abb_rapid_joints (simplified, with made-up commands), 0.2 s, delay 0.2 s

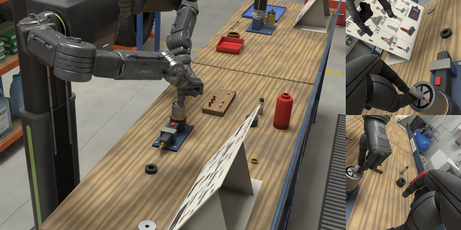R joints 100 35 -110 106 110 -29 -17, 468 19 208, -2 17 -99, 22 96 16, 38, tips 12 4 105, 12 73 105, 5 37 62, -8 34 55, -18 33 50. L joints 78 70 -104 139 40 -42 45, 387 141 135, 6 -8 -99, -73 68 -10, 0, tips 12 -34 104, 14 -45 105, 6 -37 56, -8 -34 50, -18 -34 45. Torso joints 789. Base. Camera 1070 -1224 920, -41 77 -49, 87 48 4
T_ROB_R: MoveAbsJ [99.6,34.5,-109.9,106.4,109.6,-29.0,-17.2], v10, fine, tool0;
T_ROB_R: g_MoveTo 37.9;
T_ROB_R: Set_thumb [12.3,4.4,104.6];
T_ROB_R: Set_index [12.5,73.2,105.3];
T_ROB_R: Set_middle [5.5,36.7,61.9];
T_ROB_R: Set_ring [-8.2,33.5,55.1];
T_ROB_R: Set_little [-18.2,33.3,50.1];
T_ROB_L: MoveAbsJ [78.4,69.8,-103.5,138.9,39.9,-41.8,44.9], v10, fine, tool0;
T_ROB_L: g_MoveTo 0.0;
T_ROB_L: Set_thumb [12.4,-33.7,104.4];
T_ROB_L: Set_index [13.9,-45.1,105.4];
T_ROB_L: Set_middle [5.6,-36.7,56.0];
T_ROB_L: Set_ring [-7.9,-34.4,49.9];
T_ROB_L: Set_little [-18.1,-34.1,45.4];
Set_torso [789.5];
Set_base [0.0,0.0,0.0];

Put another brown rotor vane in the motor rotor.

T_ROB_R: g_MoveTo 37.8;
T_ROB_R: Set_thumb [12.3,4.6,104.6];
T_ROB_R: Set_index [12.5,73.4,105.3];
T_ROB_R: Set_middle [5.5,36.2,61.3];
T_ROB_R: Set_ring [-8.2,33.5,54.5];
T_ROB_R: Set_little [-18.1,33.3,50.3];
T_ROB_L: MoveAbsJ [77.9,69.7,-103.6,138.7,39.2,-41.6,45.2], v10, fine, tool0;
T_ROB_L: Set_thumb [13.5,-39.8,102.5];
T_ROB_L: Set_index [14.6,-38.6,103.6];
T_ROB_L: Set_middle [5.6,-36.6,56.5];
T_ROB_L: Set_ring [-7.9,-34.5,49.8];
T_ROB_L: Set_little [-18.0,-34.1,45.3];
Set_base [0.1,0.1,0.0];
